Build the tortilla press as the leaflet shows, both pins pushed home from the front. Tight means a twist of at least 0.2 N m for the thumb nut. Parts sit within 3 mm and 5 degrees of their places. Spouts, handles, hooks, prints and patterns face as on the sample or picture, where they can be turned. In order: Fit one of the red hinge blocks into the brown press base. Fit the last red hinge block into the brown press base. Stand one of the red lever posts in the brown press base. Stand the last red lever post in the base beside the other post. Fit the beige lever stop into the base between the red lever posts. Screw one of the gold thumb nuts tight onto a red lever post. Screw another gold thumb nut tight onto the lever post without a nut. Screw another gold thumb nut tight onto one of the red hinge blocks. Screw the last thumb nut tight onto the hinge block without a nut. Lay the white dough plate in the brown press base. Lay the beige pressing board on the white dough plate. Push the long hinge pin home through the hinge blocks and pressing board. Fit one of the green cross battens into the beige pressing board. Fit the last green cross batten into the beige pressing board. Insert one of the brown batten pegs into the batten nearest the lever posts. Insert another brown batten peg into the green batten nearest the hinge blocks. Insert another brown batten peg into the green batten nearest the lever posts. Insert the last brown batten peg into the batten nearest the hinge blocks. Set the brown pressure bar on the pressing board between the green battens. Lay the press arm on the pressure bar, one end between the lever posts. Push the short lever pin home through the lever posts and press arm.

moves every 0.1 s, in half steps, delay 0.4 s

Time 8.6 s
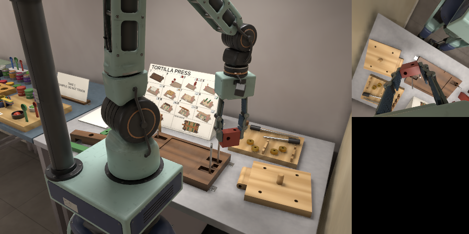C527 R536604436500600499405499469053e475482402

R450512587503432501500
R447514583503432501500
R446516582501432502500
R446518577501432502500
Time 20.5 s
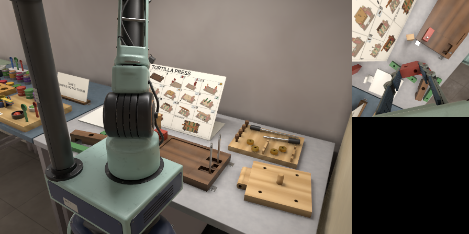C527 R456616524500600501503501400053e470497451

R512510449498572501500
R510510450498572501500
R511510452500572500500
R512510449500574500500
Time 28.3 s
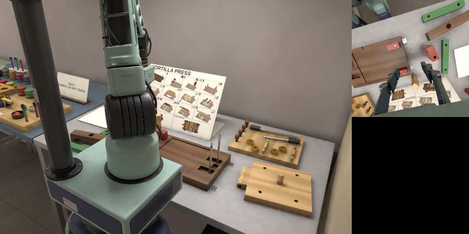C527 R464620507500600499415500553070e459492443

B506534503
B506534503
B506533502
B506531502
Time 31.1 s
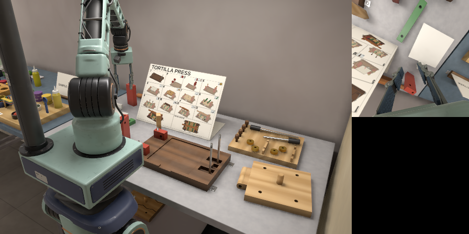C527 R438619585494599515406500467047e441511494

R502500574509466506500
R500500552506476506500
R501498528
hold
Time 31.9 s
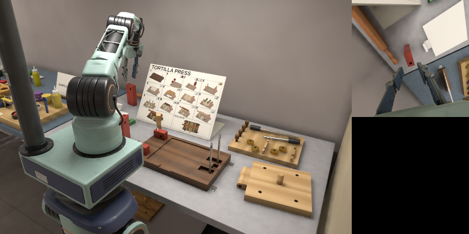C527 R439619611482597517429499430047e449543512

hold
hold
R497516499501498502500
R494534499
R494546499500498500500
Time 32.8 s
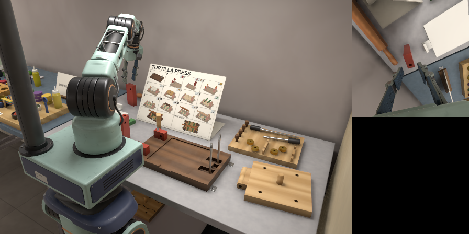C527 R438626611481597518430499429047e450544512

hold
hold
hold
hold
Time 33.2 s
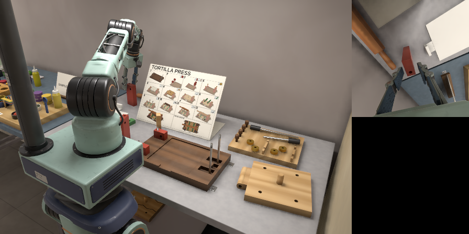C527 R438633611481597518430499429047e450547513

R500500500500500500460
R500500500500500500460
R500500500500500500460
R500500500500500500460
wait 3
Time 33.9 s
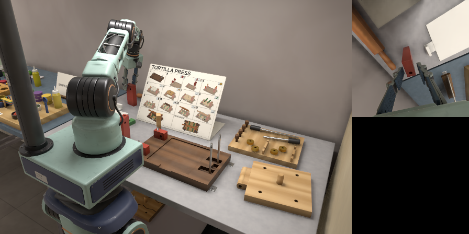C527 R438633611481597518430500429027e450547513

hold
R500484500
R498464501
R494440502
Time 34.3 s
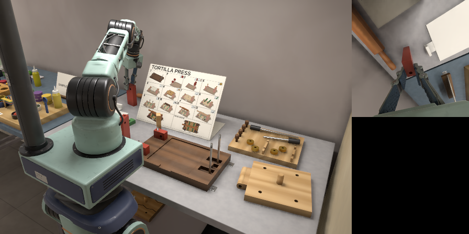C527 R438633611481597518430500429025e450547513

R485432502
R468444506
R453462508500502500500
R438462499500512500500
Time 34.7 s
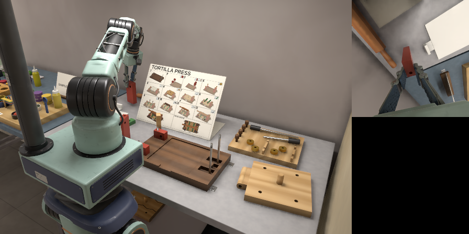C527 R437626612481597518430500429025e449544512

R435450487500522500500
R463450464502532499500
R499464443500540500500
R527470431498544501500
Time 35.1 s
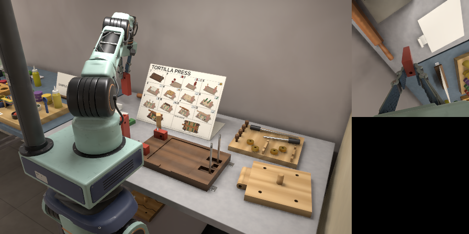C527 R427616613482597518427499431025e443542512

R543476423498544501500e493402429
R558484416497546499500
R567488412497548499500
R568490416497546499500
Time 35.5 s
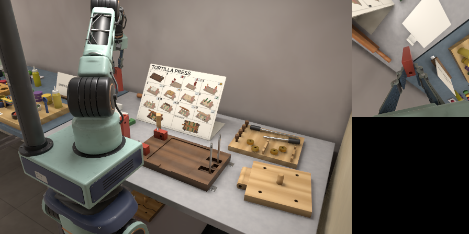C527 R425607602488596524411500455025e440520500

R569492415497546499500
R568490416497544499500
R569490418497544499500
R569490418497544499500
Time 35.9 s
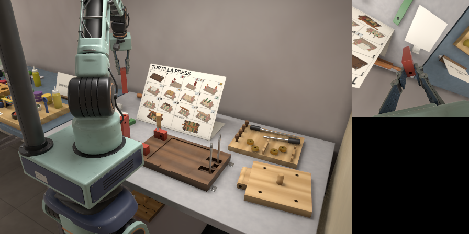C527 R441603581498596527400500493025e439502484

R570490417497546499500
R569490418497546499500
R569490418497544499500
R570490417497544499500
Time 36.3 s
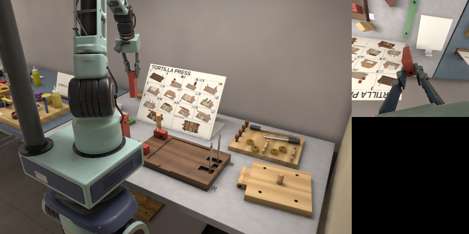C527 R456601563507596525404500527025e440493470

R569490418500544500500
R567490419499546498500
R567488419497546499500
R569488418497544499500
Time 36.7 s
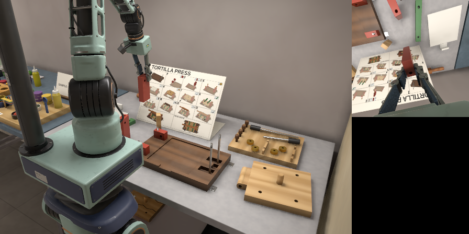C527 R469599547514597522416500555025e441487458

R570490417498544501500
R569490418498546501500
R569488415499546498500
R569488418499544498500
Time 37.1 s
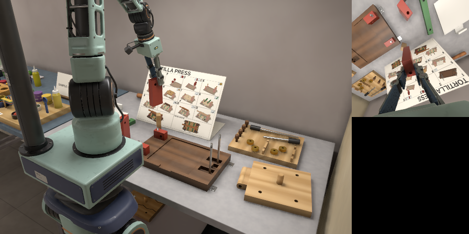C527 R486597527521597515443500582025e443484447

R568490416497546499500
R569490418497546499500
R569490418499544498500
R570488417500544500500
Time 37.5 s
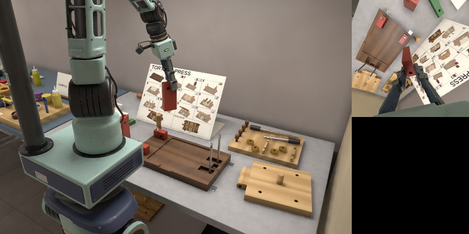C527 R501595508525597507475500597025e446482438

R569488415500546500500
R569488418499546498500
R567490419497544499500
R567490419497544499500
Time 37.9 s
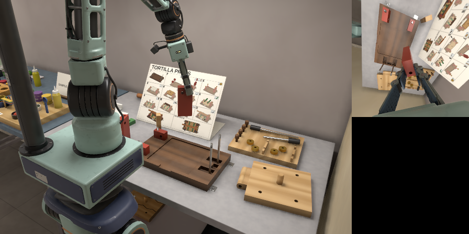C527 R516592490525597498509500600025e448482434

R563494424499542498500
R553500435499536498500
R530518465499520498500e508506535
R511526488
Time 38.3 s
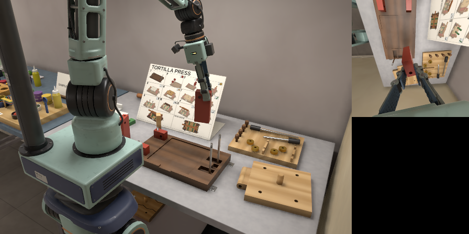C527 R529591474523597489538501592025e450482435

R500518500
R498504501500500500500
hold
hold
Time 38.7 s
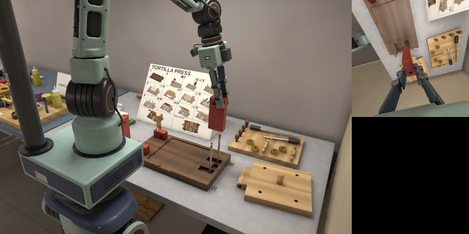C527 R536594465522596485554501584025e452483441

hold
hold
hold
R500504500
R500510500
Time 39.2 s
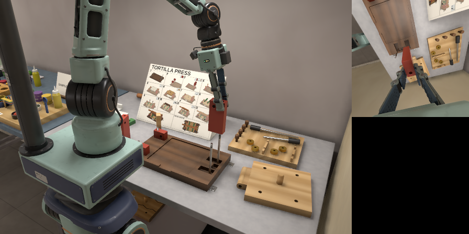C527 R536594465522596485554501584025e452483442

R499512503
R499512503
R500514500
R502518499
R500522500
R500526500
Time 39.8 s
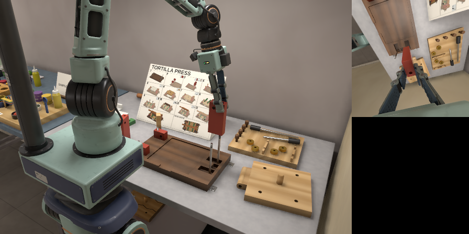C527 R536596465522597485554501584025e453484444

R500524500
R499520498501500502500
hold
R500520500
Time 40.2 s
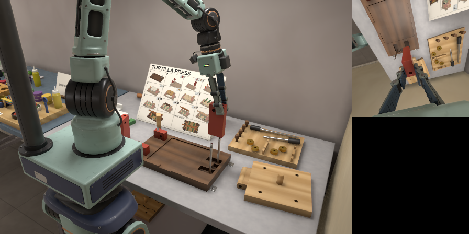C527 R536598465522596485554501584025e453484446

R500520500
R500522500
R500534500
R500548500
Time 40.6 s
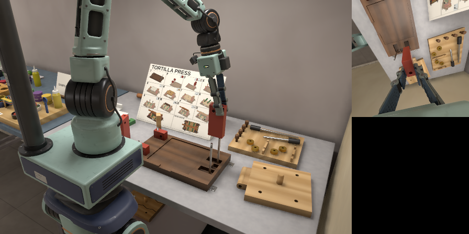C527 R536599465522597485554501584025e453484446

R500556500
R500560500
R500562500
R500564500
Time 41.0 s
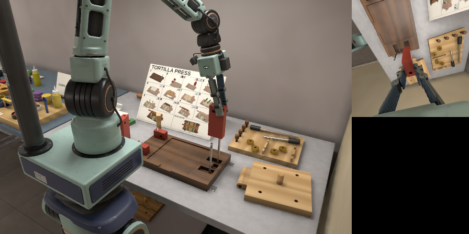C527 R536602465522597485554501584025e454485448

R500564500
R498564501
R500562500
R500562500
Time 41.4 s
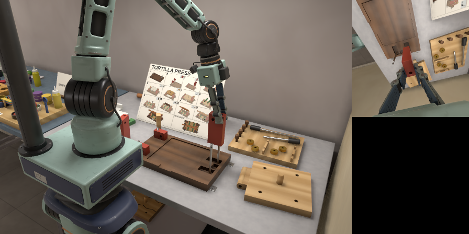C527 R536609465522597485554501584025e457487455

R500562500
R498560501
R498554501
R498548501
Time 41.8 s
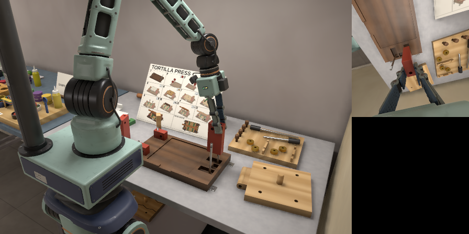C527 R536618465522596485554501584025e461490461

R500544500
R500542500
R498534501
hold
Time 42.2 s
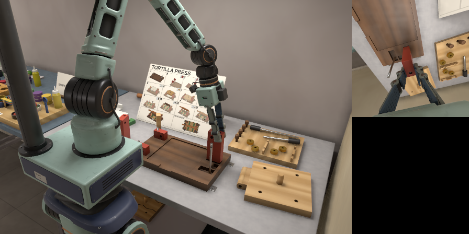C527 R536627465522596485554501584025e464493466

hold
R498514501
R498506501
R498504501
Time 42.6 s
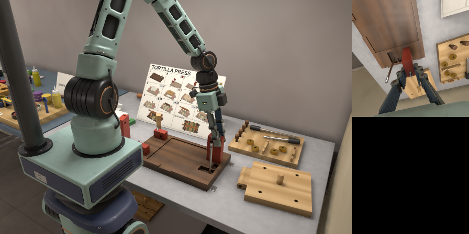C527 R536629465522596485554501584025e466494467

hold
hold
R500500500500500500500
hold
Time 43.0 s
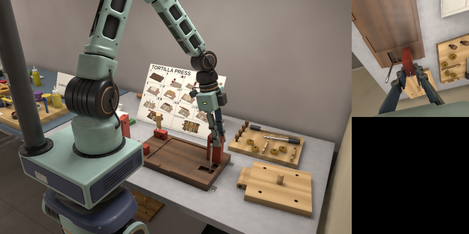C527 R536629465522597485554501584025e465494466

hold
hold
R500500500500500500522
hold
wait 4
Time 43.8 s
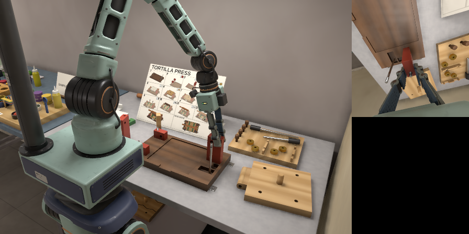C527 R536629465522597485554501584039e465494466

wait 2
R500486500
R497468502501498502500
R482446509501490502500
R465436520501480502500
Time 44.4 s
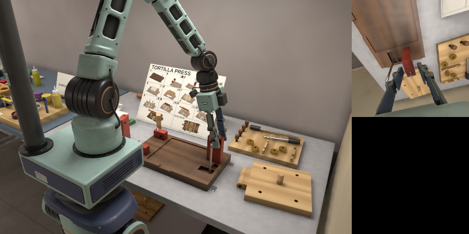C527 R536629465522597485554501584047e465494466

R439454534502466503500
R419480547502452506500
R407498552501448509500
R402504555501444509500
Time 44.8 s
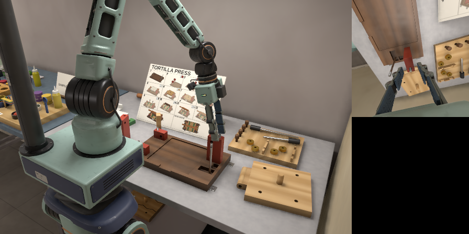C527 R532619467522597488547500588047e458488457

R404506554501444509500
R402506555499446510500
R401506556499444510500
R403506552499444510500
